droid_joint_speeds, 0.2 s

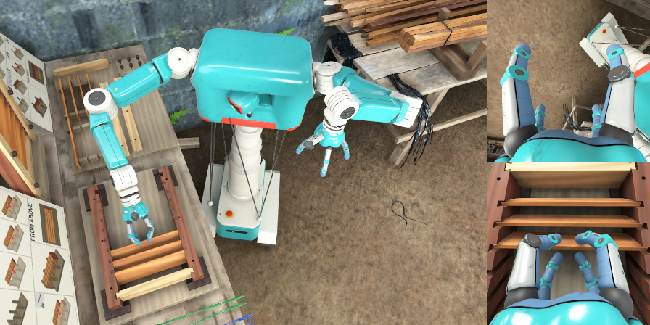R joints 61 64 -63 88 76 -37 146, 634 -298 65, 61 34 -72, -12 -85 -51, 32, tips 0 -23 123, 22 0 123, 0 23 123, -23 0 123. L joints 101 64 -56 99 -66 113 -25, 415 237 343, 0 0 -100, 0 -100 0, 126, tips 0 73 123, 73 0 123, 0 -73 123, -73 0 123. Torso joints 387. Base. Camera 1142 13 1253, -59 -1 -81, -10 99 6

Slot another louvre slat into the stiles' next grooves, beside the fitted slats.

[-0.02, 0.57, 0.19, 0.65, 0.14, -0.19, 0.15, 0.74, 0.000, 0.000, 0.000, 0.000, 0.000, 0.000, 0.000, 0.000, 0.000, 0.000, 0.000, 0.000, 0.00, 0.00, 0.00, 0.00, 0.00, 0.00, 0.00, 0.00, 0.000, 0.000, 0.000, 0.000, 0.000, 0.000, 0.000, 0.000, 0.000, 0.000, 0.000, 0.000, 0.000, 0.000, 0.000, 0.00]
